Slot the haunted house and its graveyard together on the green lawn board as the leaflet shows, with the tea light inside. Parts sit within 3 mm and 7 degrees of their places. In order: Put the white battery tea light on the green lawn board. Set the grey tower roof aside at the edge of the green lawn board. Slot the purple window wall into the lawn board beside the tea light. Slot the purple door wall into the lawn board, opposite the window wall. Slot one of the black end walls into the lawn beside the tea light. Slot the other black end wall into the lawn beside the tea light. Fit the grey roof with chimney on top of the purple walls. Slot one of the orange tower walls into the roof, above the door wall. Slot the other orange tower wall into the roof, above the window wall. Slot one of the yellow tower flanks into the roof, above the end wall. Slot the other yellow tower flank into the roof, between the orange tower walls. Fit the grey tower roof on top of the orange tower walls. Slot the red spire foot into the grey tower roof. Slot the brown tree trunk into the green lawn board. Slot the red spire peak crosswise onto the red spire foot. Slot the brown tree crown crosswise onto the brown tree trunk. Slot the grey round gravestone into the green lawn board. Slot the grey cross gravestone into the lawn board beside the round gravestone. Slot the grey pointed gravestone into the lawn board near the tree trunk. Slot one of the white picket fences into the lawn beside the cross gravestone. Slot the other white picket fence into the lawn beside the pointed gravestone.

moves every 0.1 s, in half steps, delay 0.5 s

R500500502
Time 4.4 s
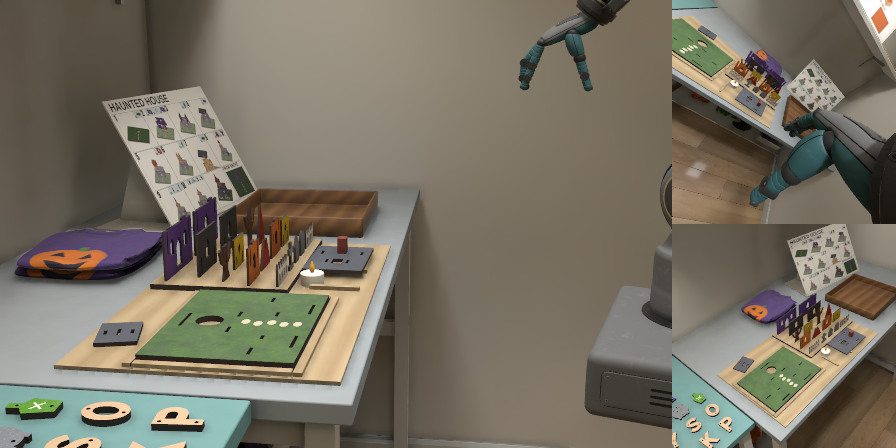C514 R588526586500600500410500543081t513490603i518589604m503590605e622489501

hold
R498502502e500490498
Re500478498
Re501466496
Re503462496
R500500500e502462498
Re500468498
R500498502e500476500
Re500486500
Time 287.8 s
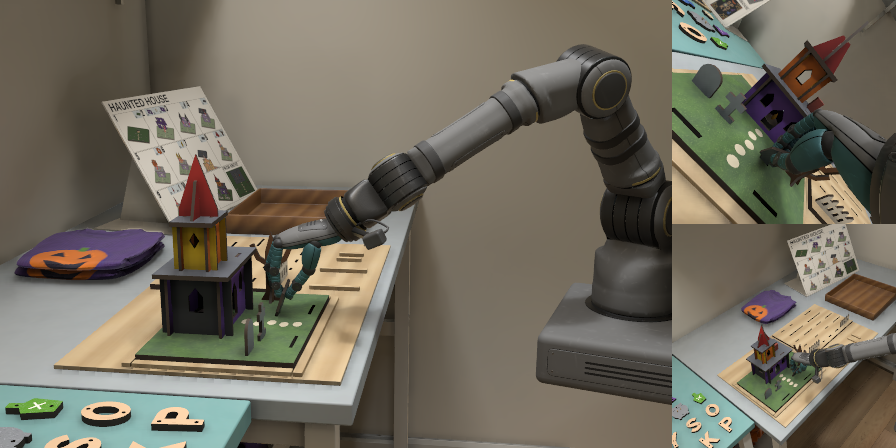C514 R482591526472596504404472507000t512532604i518545605m503544606e589522545

hold
hold
hold
R500498500508504502500
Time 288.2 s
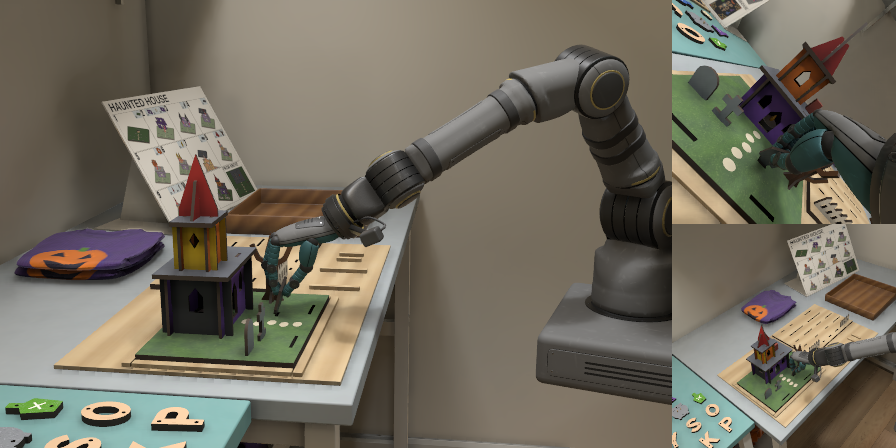C514 R481590526472596504404472507000t512532604i518545605m503544606e589522546

R500500500514506503500
hold
R500500502506502501500
R502500502
R502502502
hold
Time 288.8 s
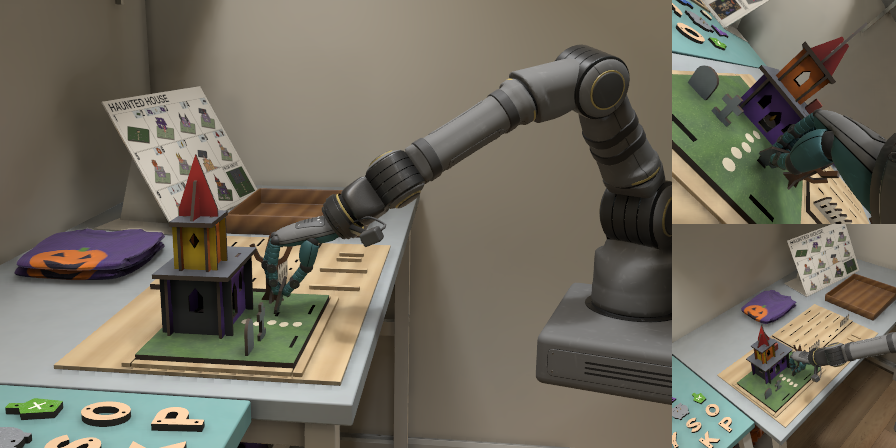C514 R481590526472596505404471508000t512532604i518545605m503544606e589523545

R502504502
hold
R504502501
R506500501
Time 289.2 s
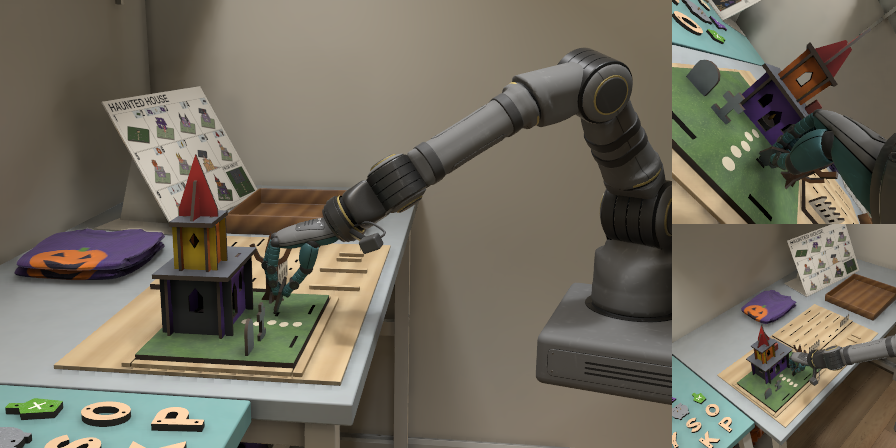C514 R481591526471595511405470508000t512532604i518545605m503544606e589524543

R506500499
R502500500
R498502502
hold
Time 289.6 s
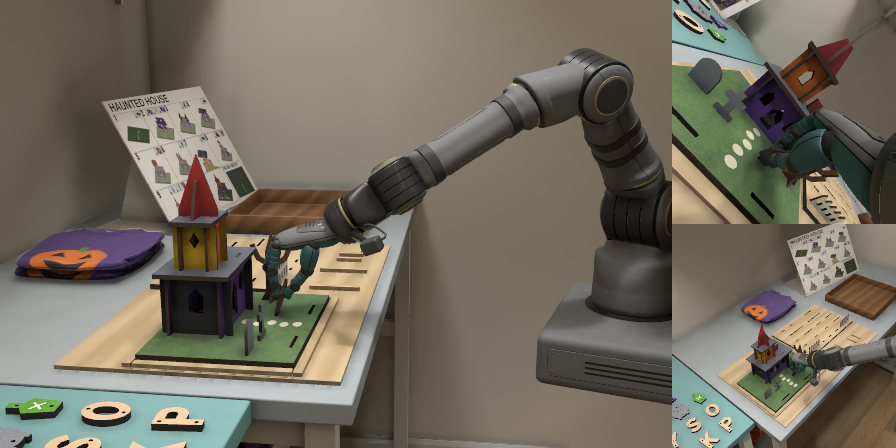C514 R481591526471595511405470508000t512532604i518545605m503544606e589524543

hold
hold
R502494502
R500490502
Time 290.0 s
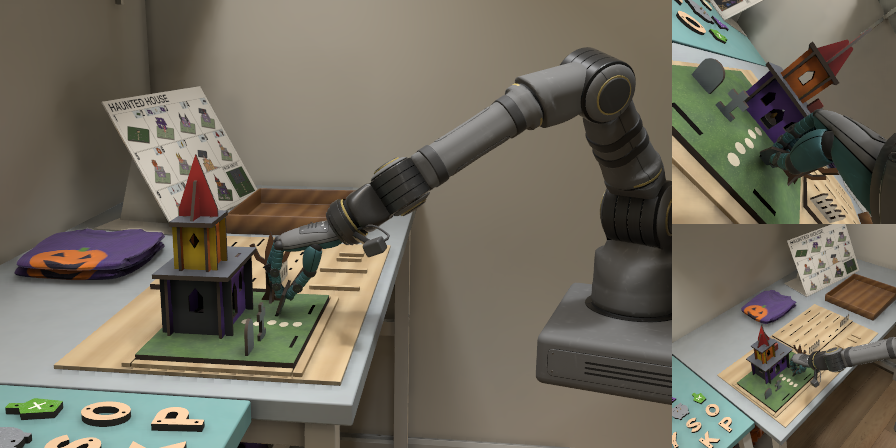C514 R482592525471595511405470508000t512532604i518545605m503544606e590523543

R497490504
R493492503
hold
hold
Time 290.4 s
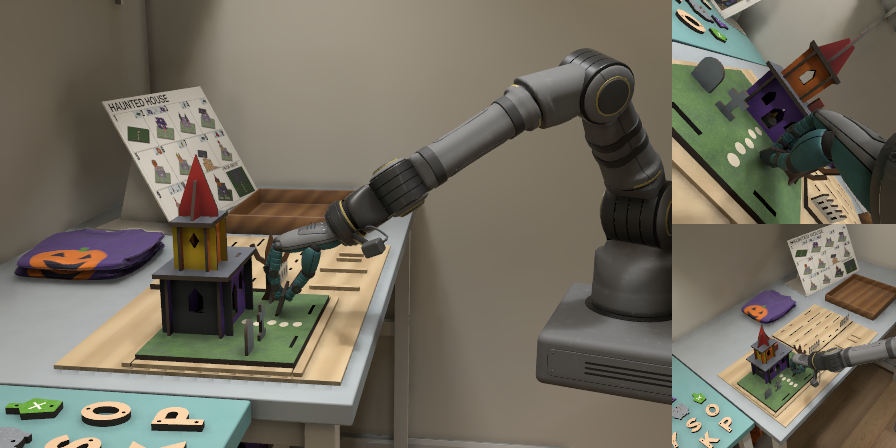C514 R482592526471595511405470508000t512532604i518545605m503544606e589524542

hold
hold
hold
hold
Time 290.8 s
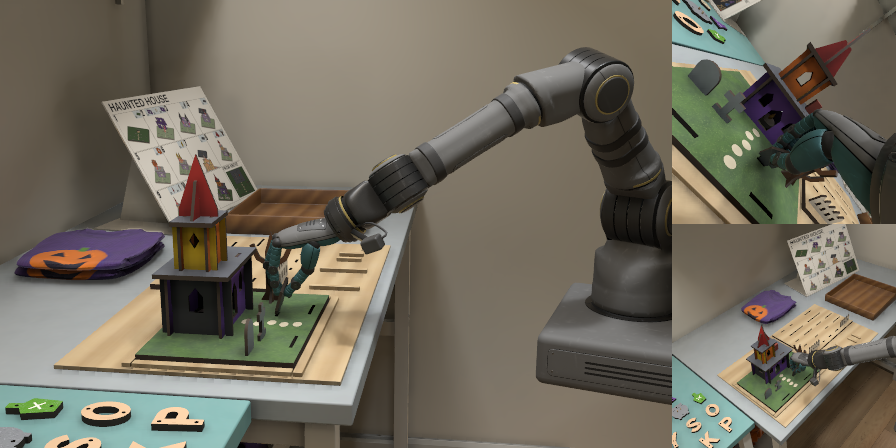C514 R481590526471595511405470508000t512532604i518545605m503544606e589523543

hold
R502502502
R502504502500498498500
R502504500
R502502502
R504502501
R506502501
R506500501
R506500501
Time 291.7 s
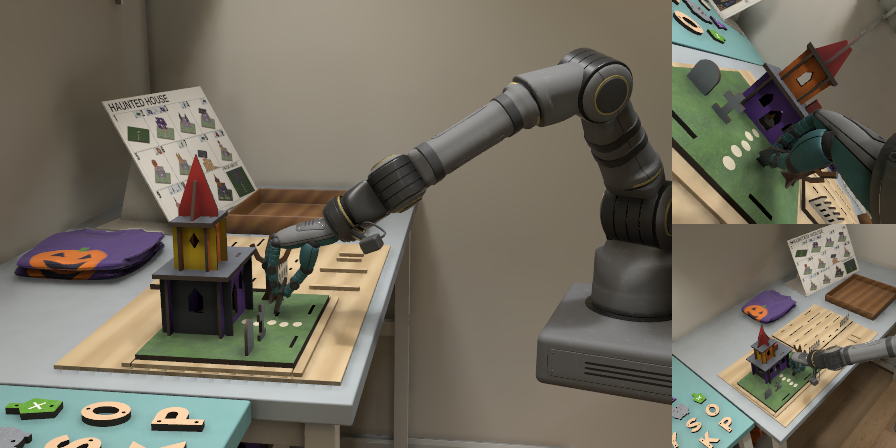C514 R481591526471595511405470508000t512532604i518545605m503544606e589524543

R502500502t502506498
R498502502
hold
hold
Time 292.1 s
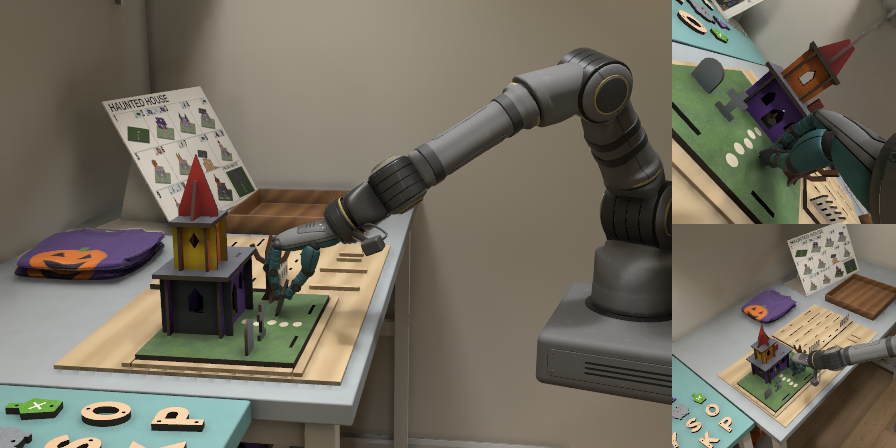C514 R482591526472595511405471507000t512532604i518545605m503544606e589523543

hold
R500498502
R499494504
R495492503
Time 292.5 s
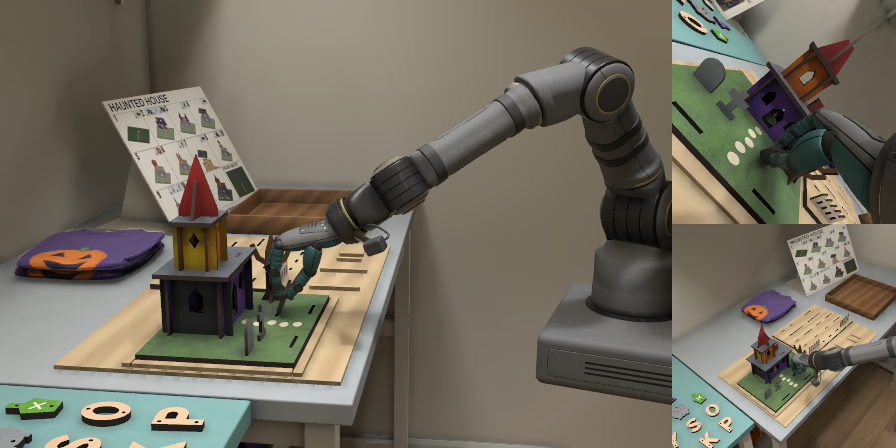C514 R482591526472595511405471507000t513532604i518545605m503544606e590523543

R493492503
hold
R498498502
hold
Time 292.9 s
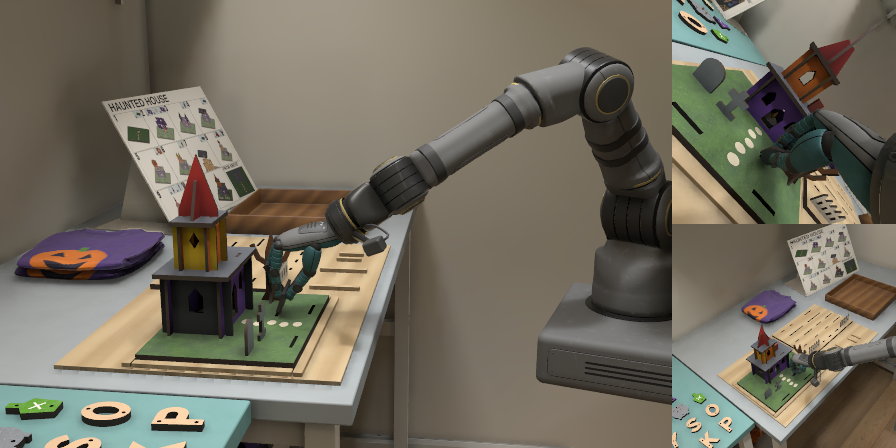C514 R482591526472595511405471507000t513532604i518545605m504544606e589523543

Rt500506498
hold
hold
hold
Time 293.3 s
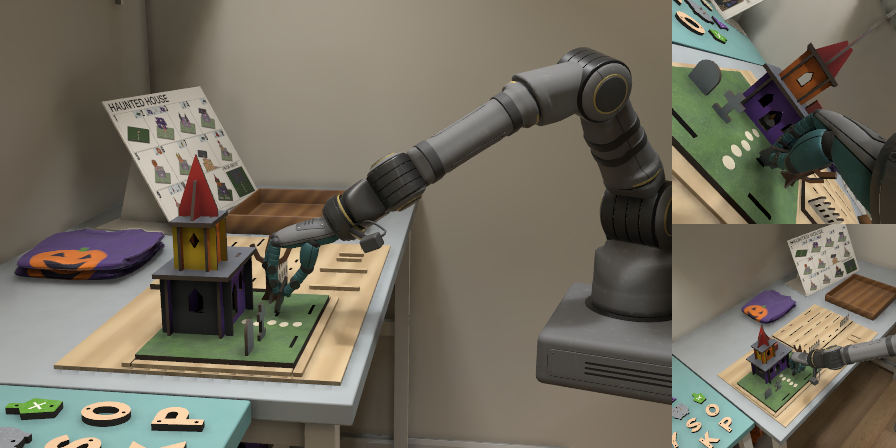C514 R481590526472595511405471507000t513532604i518545605m504544606e589523544

R502500502498494502500
R501500504498490502500
R501502504498490500500
R502502502
R502504502500498500500
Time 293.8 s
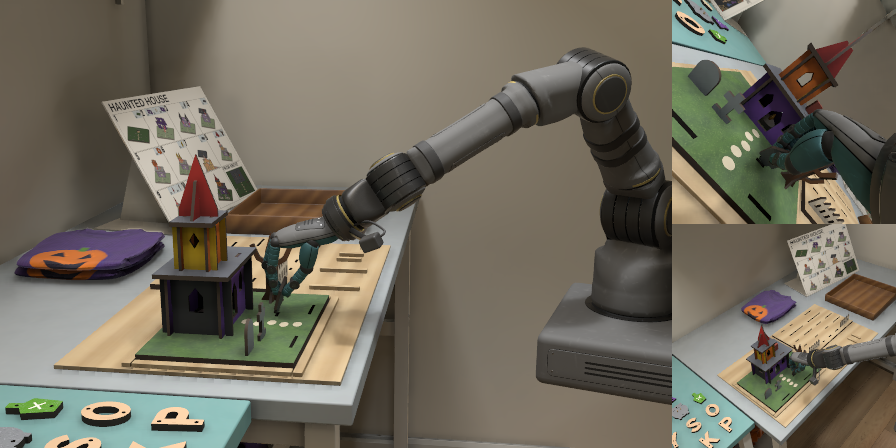C514 R481590526472595511405471507000t513532604i518545605m503544606e589523544

hold
R504502503
R506502501
R506500501
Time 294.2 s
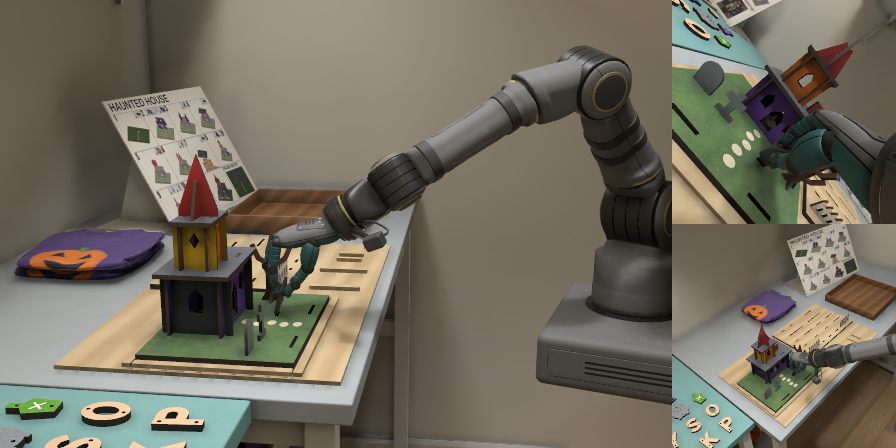C514 R481591526471595508404471503000t513532604i518545605m503544606e589523545

R506500501t499506498
R502500500
R500502502
R498502502
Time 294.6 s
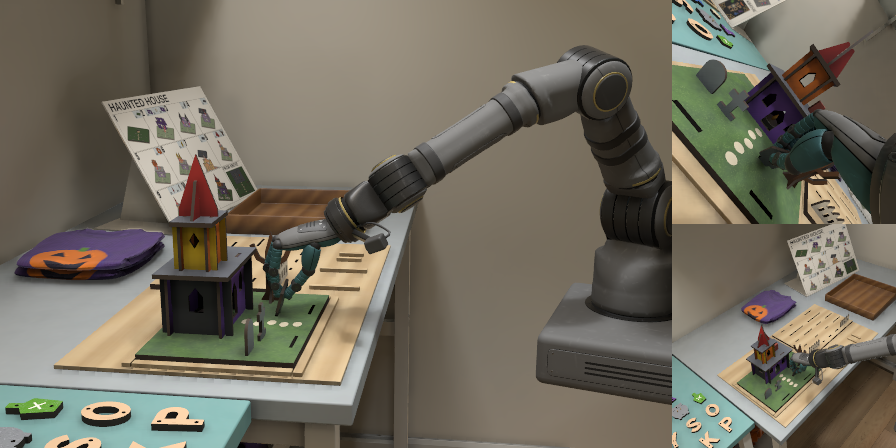C514 R481591526471595508404470502000t513532604i518545605m503544606e589523545

hold
hold
R500496502
R500492502
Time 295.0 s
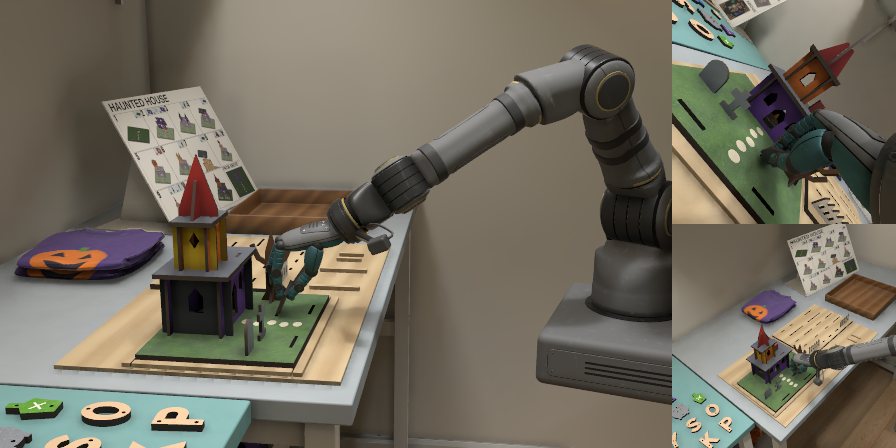C514 R482592526471595508405470502000t513532604i518545605m503544606e590522544

R495490503
R493490503
R493494503
hold
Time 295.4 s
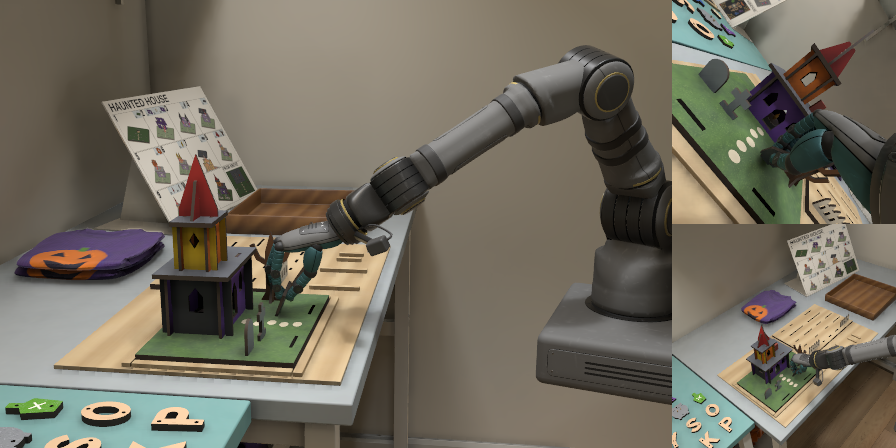C514 R482592526471595508405470502000t513532604i518545605m503544606e590523544

hold
hold
hold
hold
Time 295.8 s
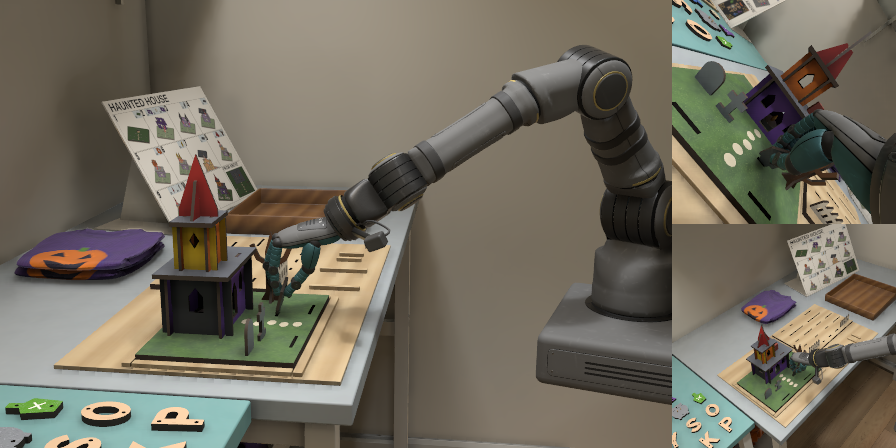C514 R481590526471595508405470502000t513532604i518545605m503544606e589522545

hold
R502502502500502502500
R504504501500506502500
R504504501
R502504500
R502502502
R504502501
R506500501
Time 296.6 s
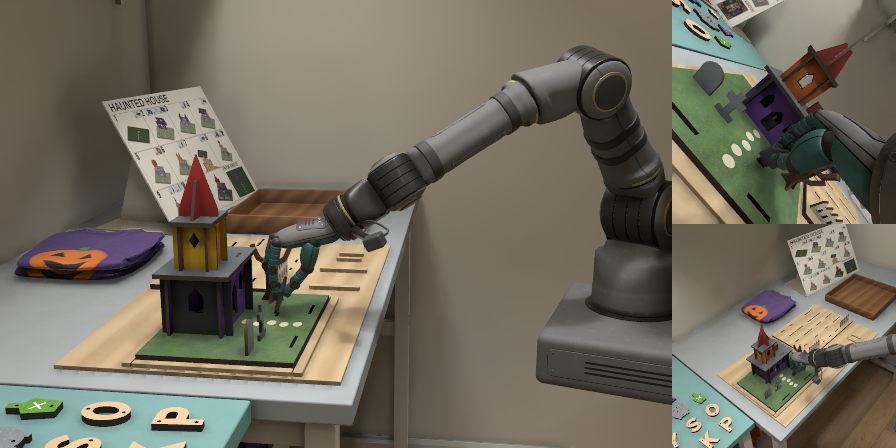C514 R481591526470595509405470503000t513532604i518545605m503544606e589523545

R506500501
hold
R500502502
R498502502
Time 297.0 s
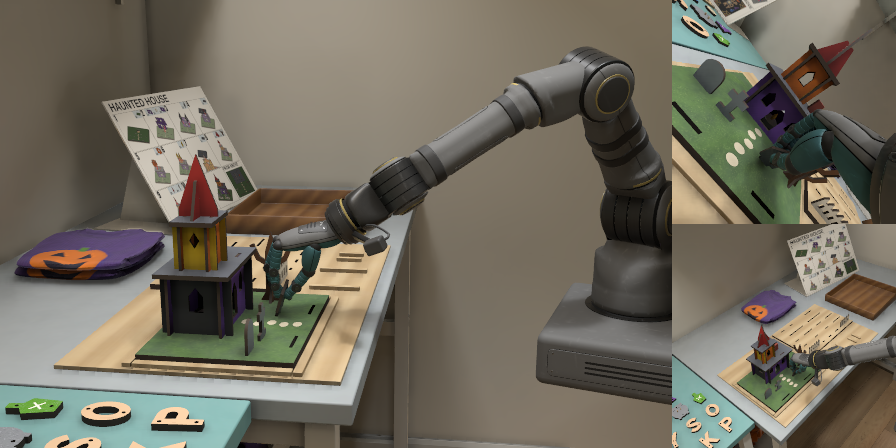C514 R481592526470595509405470505000t513532604i518545605m503544606e590523543

hold
hold
hold
hold
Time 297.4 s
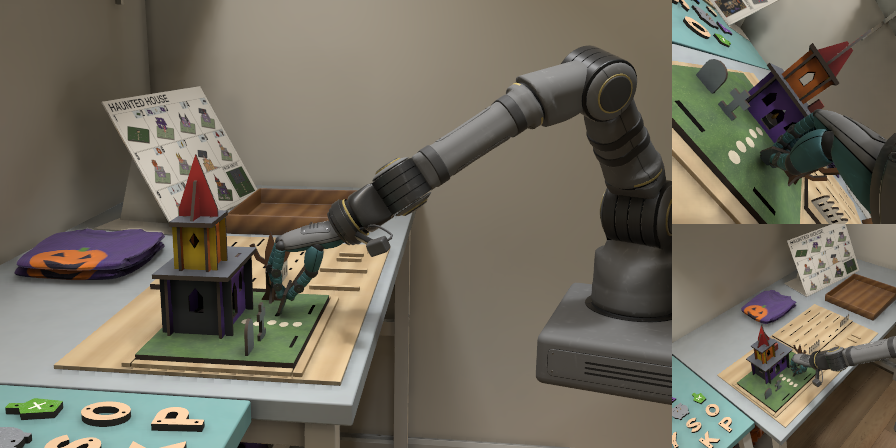C514 R482592526470595509405469505000t513532604i518545605m503544606e590523543

R498498502502500502500
R494498501501502504500
R494500501
R491502502
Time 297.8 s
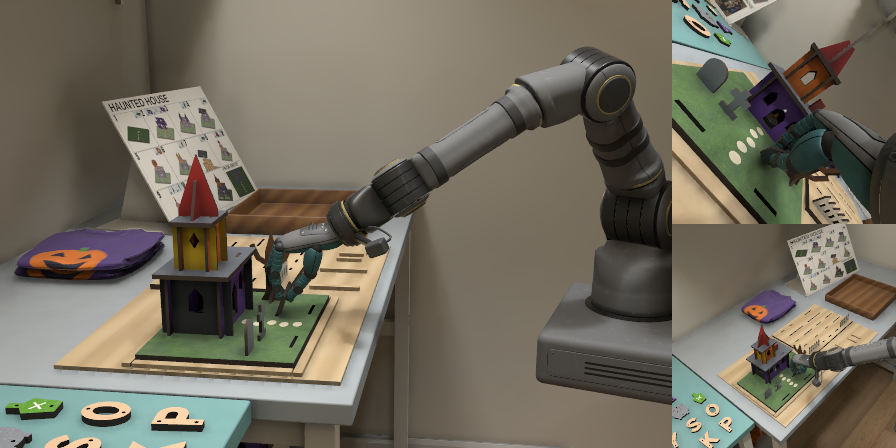C514 R482592526470595509405470505000t512532604i518545605m503544606e590523543

R493504505
R491504504
R493504503
Rt500504499i500498499m500498499
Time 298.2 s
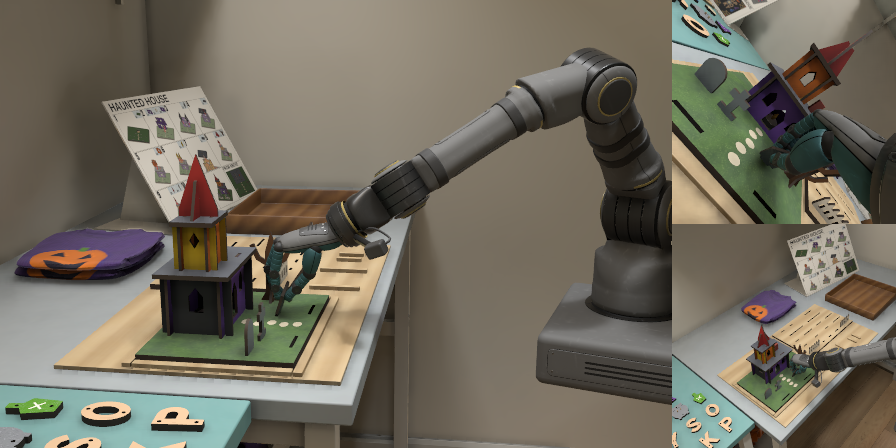C514 R481592526469594510405468505000t512532604i518545605m503544606e590524542

R497500504t500501500i500499500m500499500
Rt500499500i500501500m500501500
Rt500499500i500501500m500501500
R500500502t500498500i500502500m500502500
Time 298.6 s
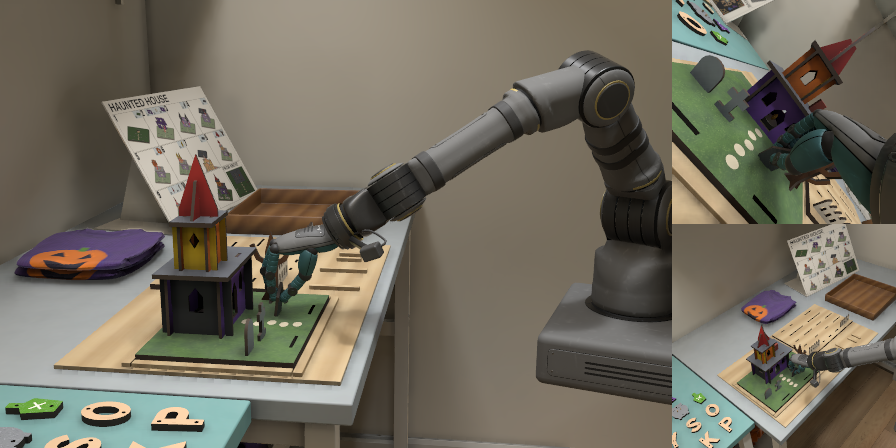C514 R480593526468594510405468505000t512532604i518545605m503544606e589525541

Rt500497500i500503500m500503500
Rt500494500i500506500m500507500
Ri500506500m500508499
Rt500497500m500506499
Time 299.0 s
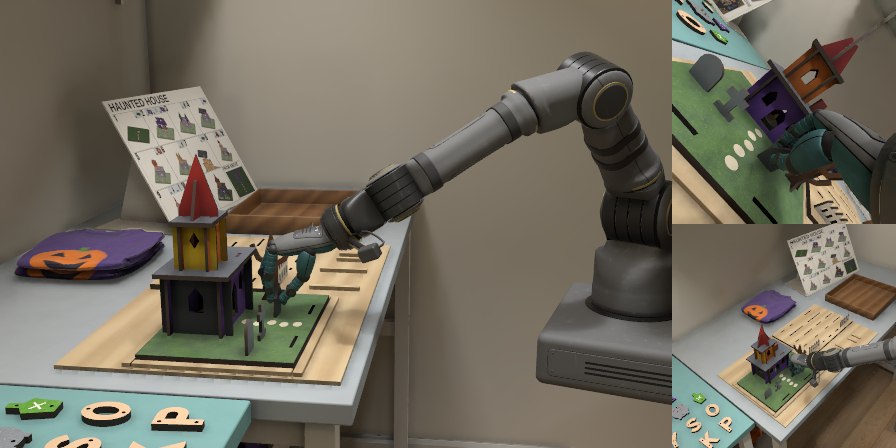C514 R479593526468594510405468505002t512531604i518546606m503545606e589525541

hold
hold
hold
R504486501
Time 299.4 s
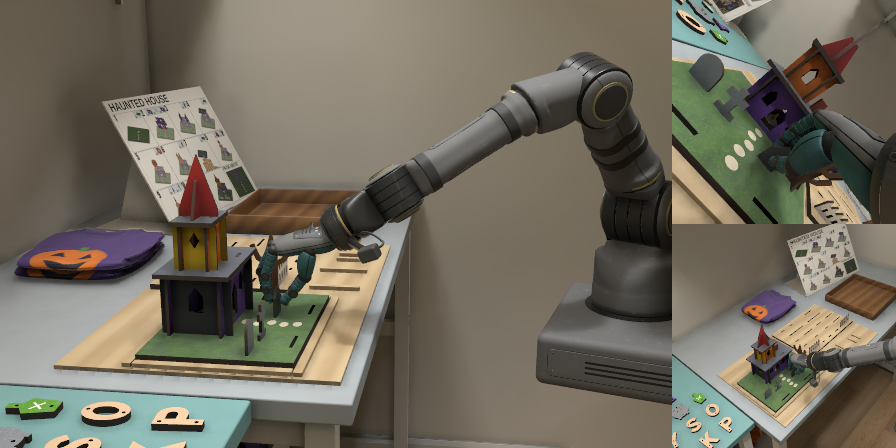C514 R479593526468594510405468505010t512527604i518550605m503550606e588525541

R509470498
R513450498
R511434498
R506414499
R504398503
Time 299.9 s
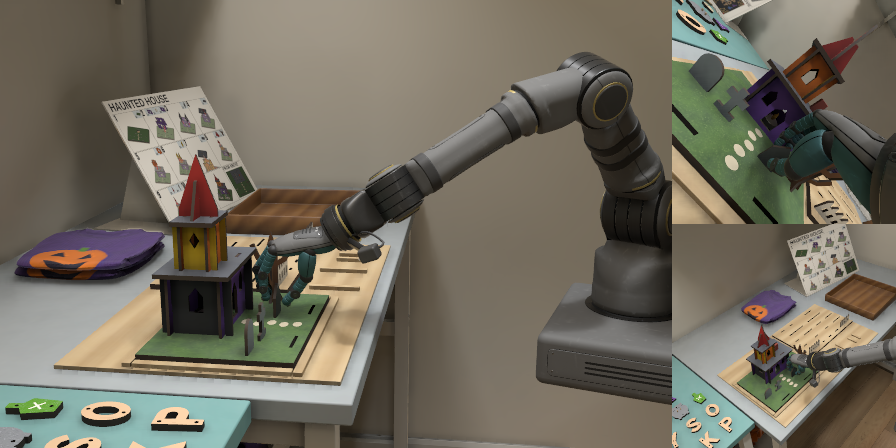C514 R479593526468594510405468505016t512525604i518554606m503554605e588525541

R502392513
R499398528498500498500
R494438560496504489500
R491484590494506480500
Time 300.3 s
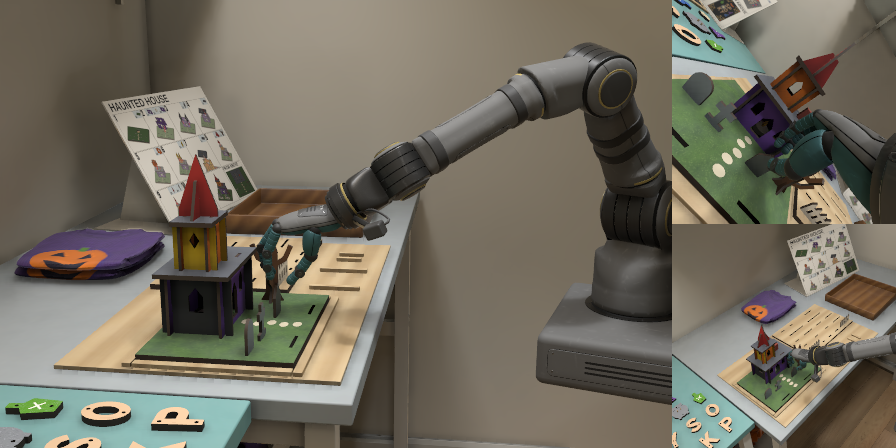C514 R481584525468594510406468505016t512525604i518554606m503554605e591522545

R489520610492506476500
R488532616490506476500
R488536616490506476500
R488538614490508476500
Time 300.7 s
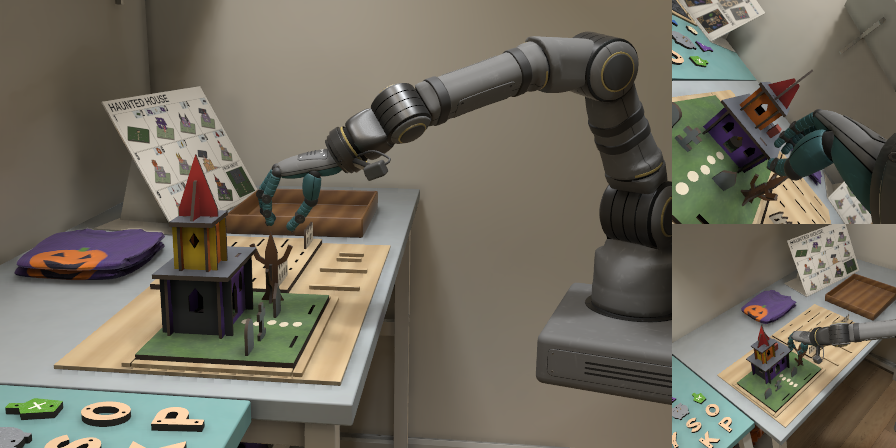C514 R481565528469595510405469506016t512525604i518554606m503554605e593518552

R489544610490508476500
R490550602492506478500
R494562572494504487500
R497570538497502493500
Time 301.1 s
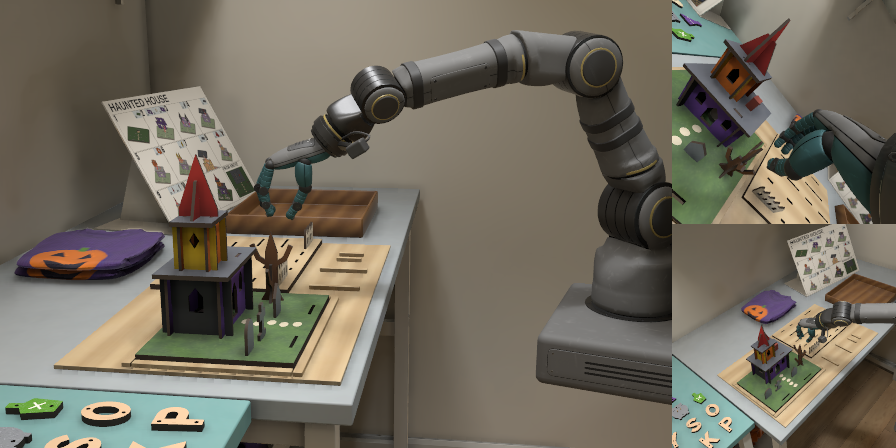C514 R480568547484599506402483511016t512525604i518554606m503554605e591517559

R500562512
R501546504
R502524502
hold
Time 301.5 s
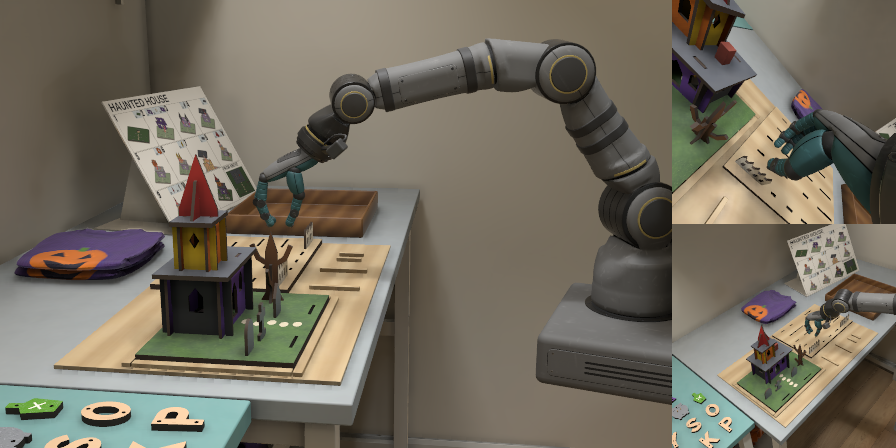C514 R478577567498600501401498516016t512525604i518554606m503554605e584520566

hold
hold
R500514500
R500528500
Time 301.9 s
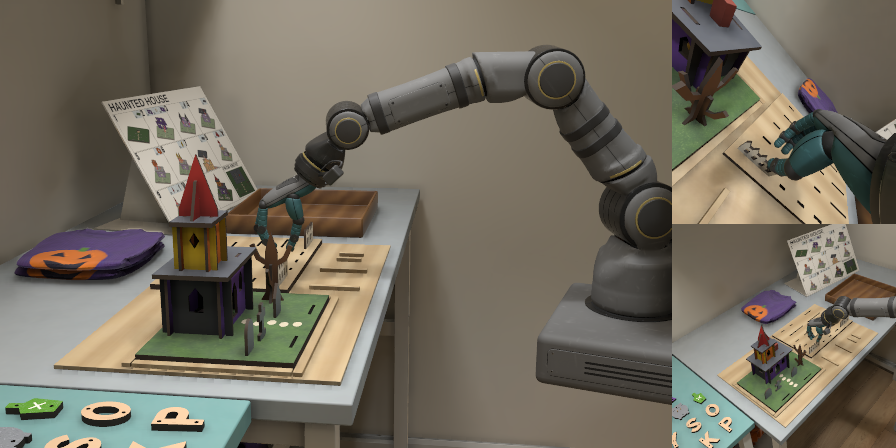C514 R478587569500600500401500516016t512525604i518554606m503554605e581522568

R500538500
R502534502
R502522502
hold
hold
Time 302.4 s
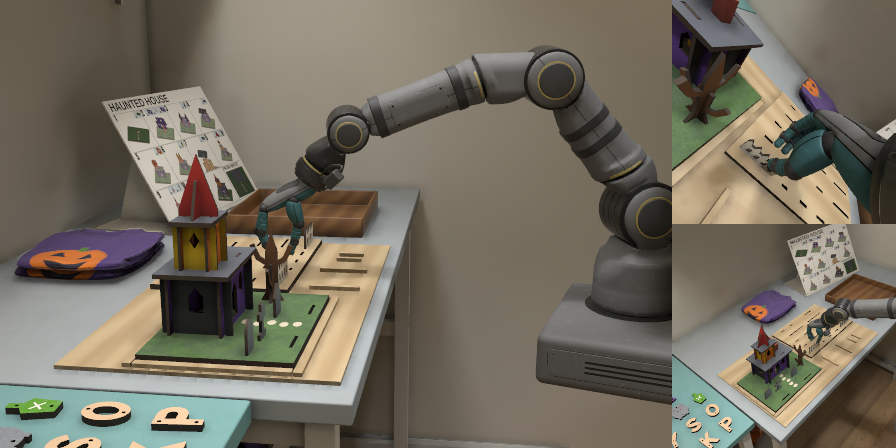C514 R478589569500600500401500516016t512525604i518554606m503554605e580522567

Rt500503500i500496500m500497500
Rt500505500i500494500m500495500
Rt500505500
Rt500505500i500494500m500495500
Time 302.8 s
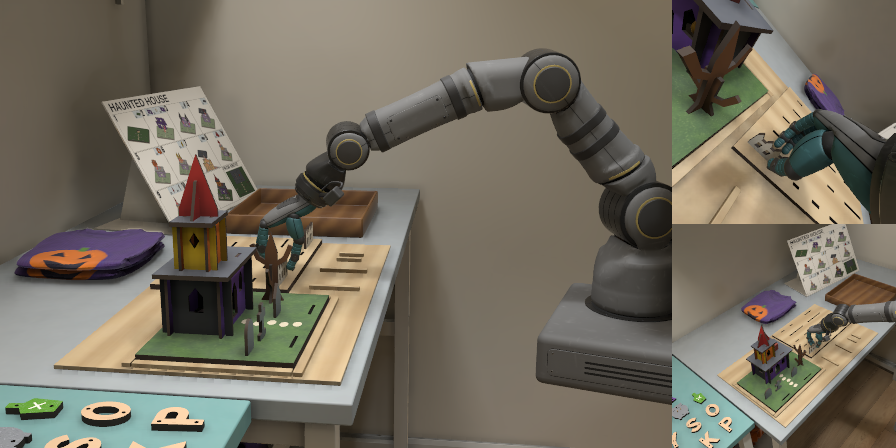C514 R478595569500600500401500516016t512525604i518554606m503554605e579523567

Rt500505500i500494500m500495500
Rt500505500i500494500m500495500
R500496500t500505500m500495500
R500488500t501503499i499496498m500499499
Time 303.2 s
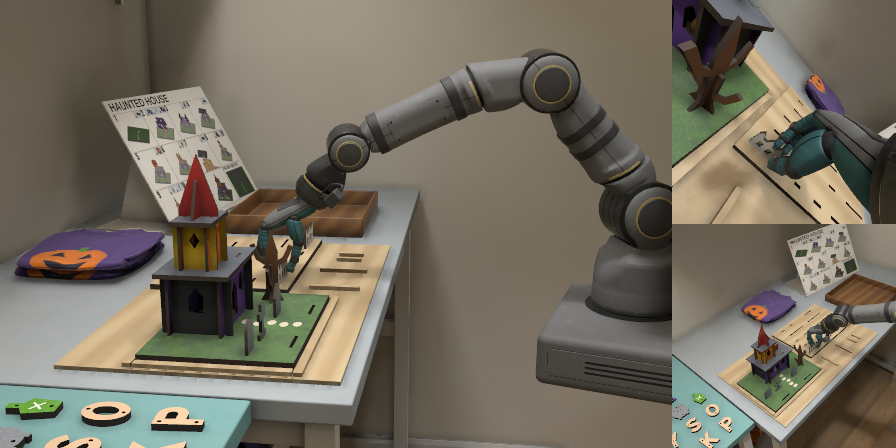C514 R478595569500600500401500516012t512527604i518551606m503552605e579523567

R500478502t501507497i499494498m500499499
R500472502t501508497
R502472502i500497499
R502480502t501507498m500499499
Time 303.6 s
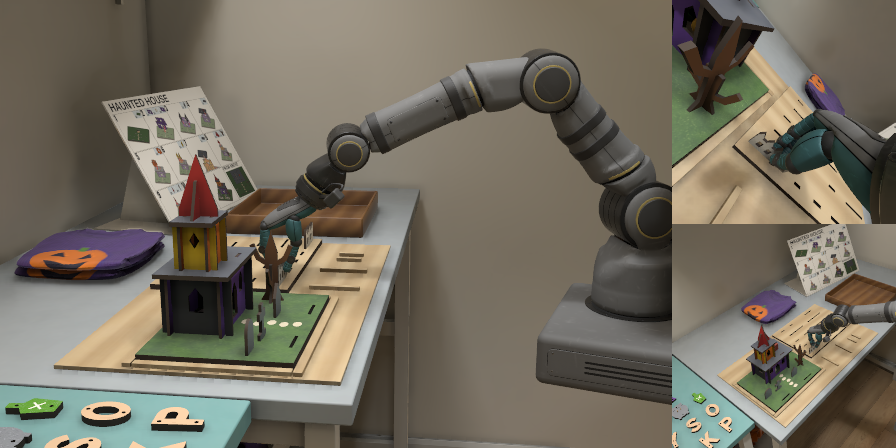C514 R478595569500600500401500516002t512531605i518546606m503546606e579523567

R500488502
hold
hold
hold
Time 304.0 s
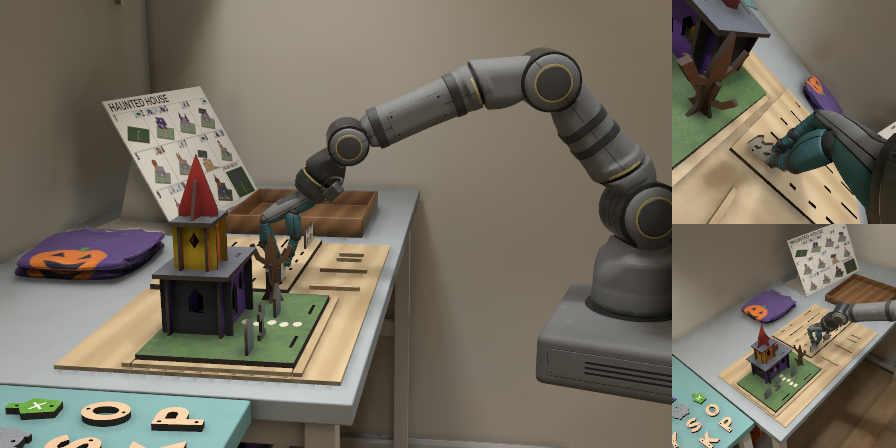C514 R478592569500600500401500516001t512531605i518543606m503546605e580523567

R502484502
R502464502
R500434502
R500412502
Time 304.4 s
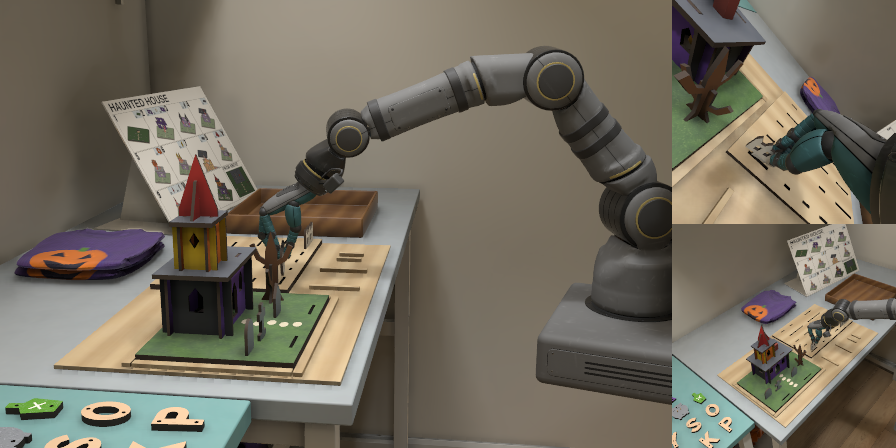C514 R478589569500600500401500516001t512531605i518543606m503546605e580522567

R500390502
R503382496
R505392474500502502500t502508498i499498499m500498499
R508414447501502504500
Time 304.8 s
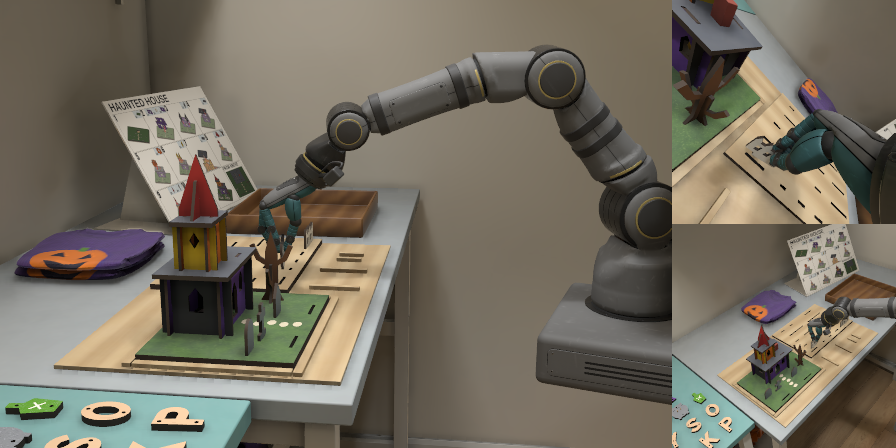C514 R478586569500600500401500516001t512531605i518543606m503546605e581522568

R512458415500506508500
R515496393502508511500
R517522379502510511500
R516526375502508513500
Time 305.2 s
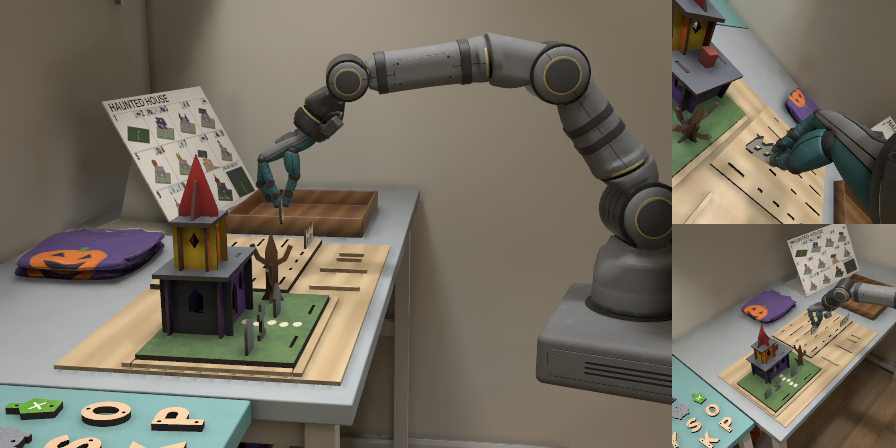C514 R478566569500600500401500516001t512531605i518542606m503546605e583520568

R518528377502508513500
R518528377502508513500
R518528377500510512500
R518528377500510512500
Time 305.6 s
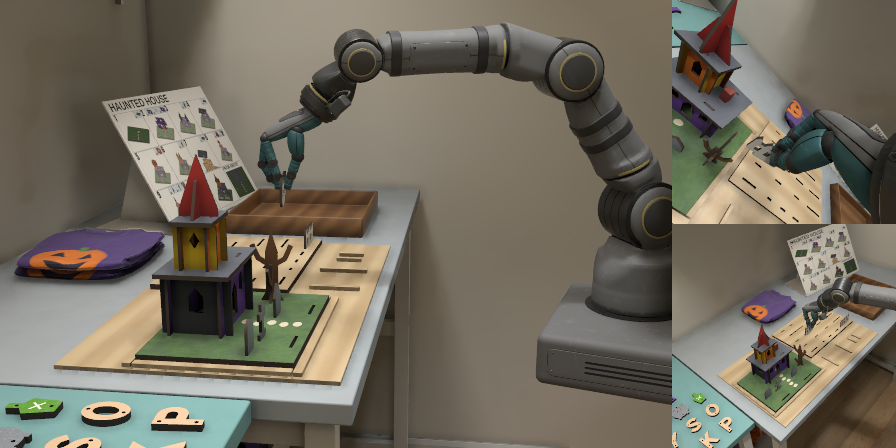C514 R480559552495600501402495520001t512531605i517542605m503546605e586519563

R515532379502510513500
R516542387502508511500
R513566411500506508500
R509588443499504506500
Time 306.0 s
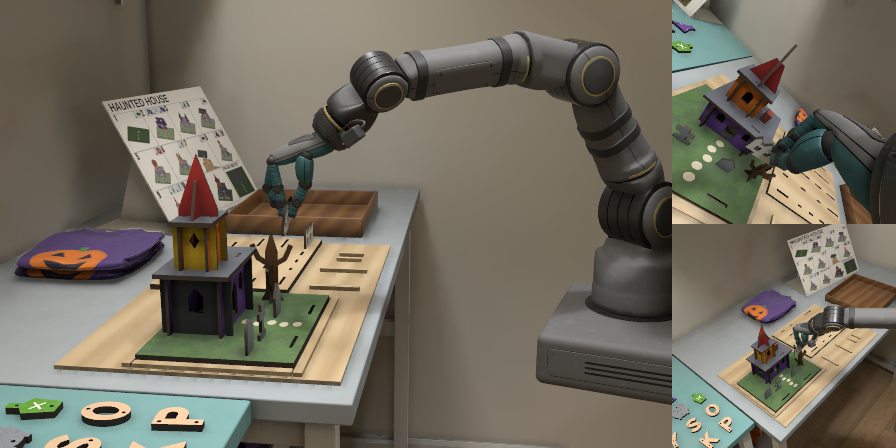C514 R483565529487599503404487525001t512531605i517542605m503546605e588520554

R503592472
R502582490
R502560500
R504538503
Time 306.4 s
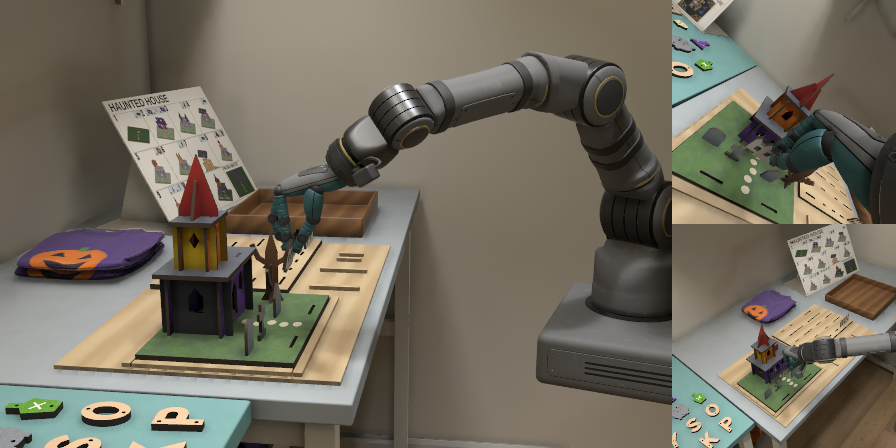C514 R486572507480598505407480531001t512531605i517542605m503546605e587525543

R504518503
hold
hold
hold
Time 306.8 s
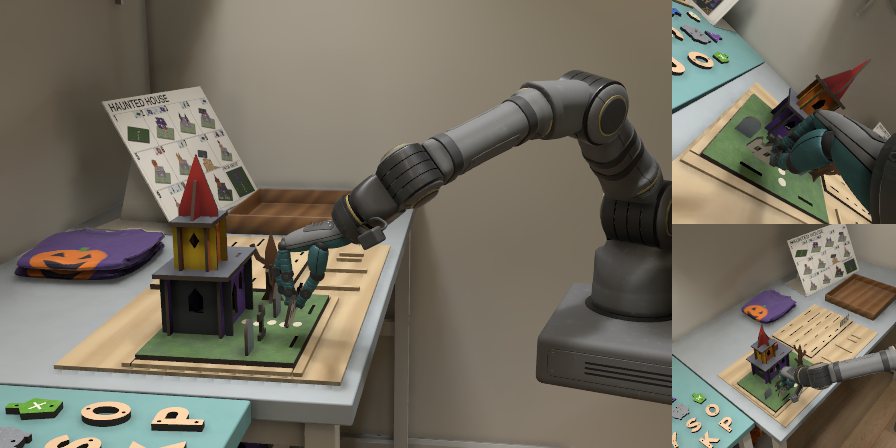C514 R486588501479598504408478532001t512531605i517542605m503546605e586530536

hold
hold
hold
R498500502496500497500
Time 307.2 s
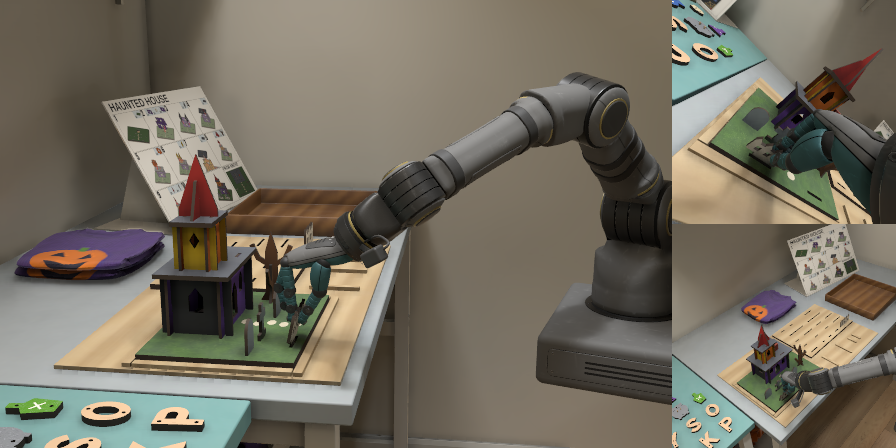C514 R487591501479598504408478532001t512531605i517542605m503546605e586531535

R498500502493500495500
R498500502493500495500
R500502502
hold
R502504502
hold
R504502503
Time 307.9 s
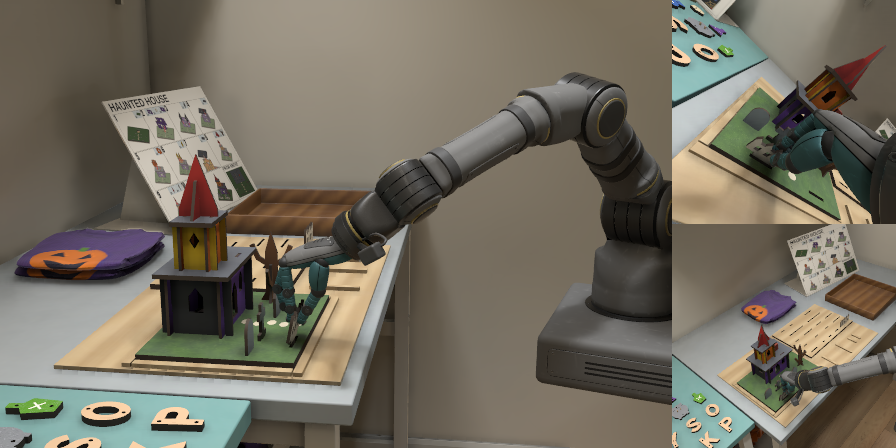C514 R487592501481598502407481533001t512531605i517542605m503546605e585531536

R504500503
R504500501
R502502500
R500502502
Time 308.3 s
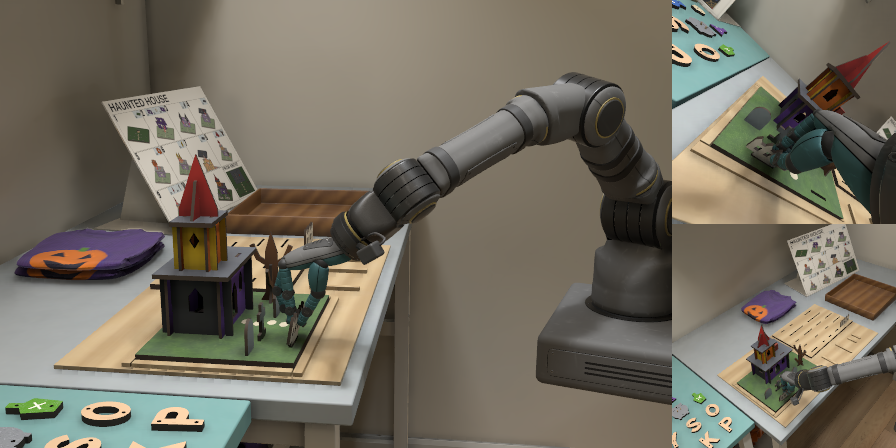C514 R487592501481598501407482533001t512531605i517543606m503546605e585531536

hold
hold
hold
R498500502498500500500
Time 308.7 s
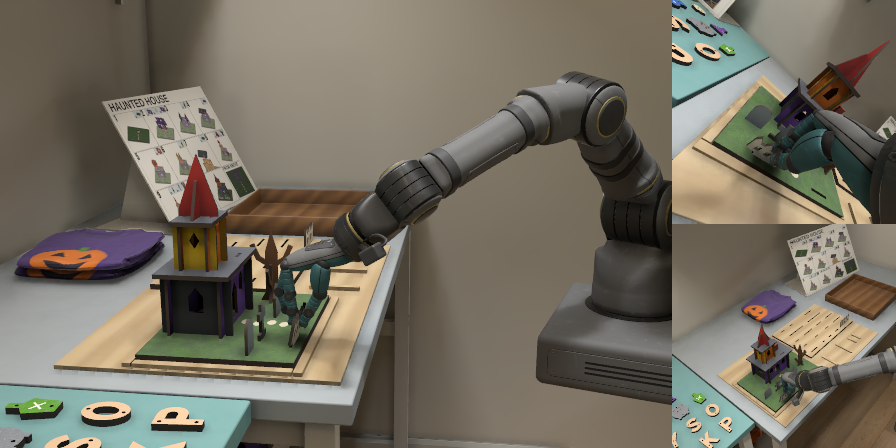C514 R487592501481598501407482533001t512531605i517543606m503546605e585531536

R495500503496498501500
R493502503
R495502503
R495504503
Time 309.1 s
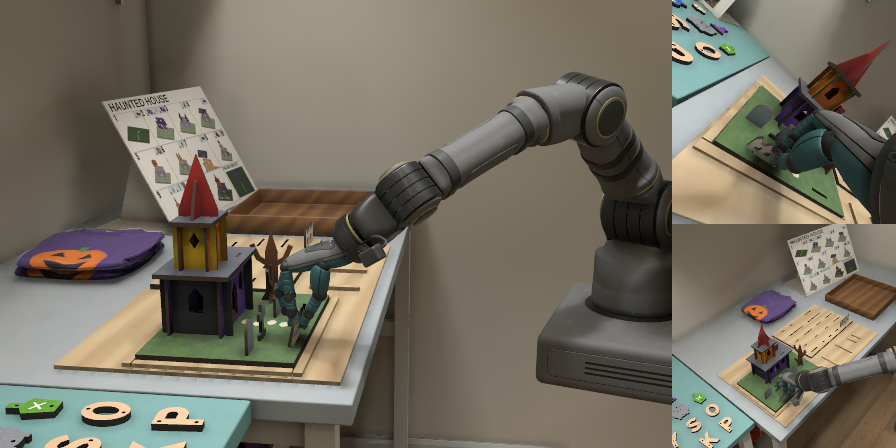C514 R487593501481598501407482533001t512531605i517543606m503546605e585531536

R495504503
R497504504
R498504502t502506498i500499499
R500502502t501502499m500499500
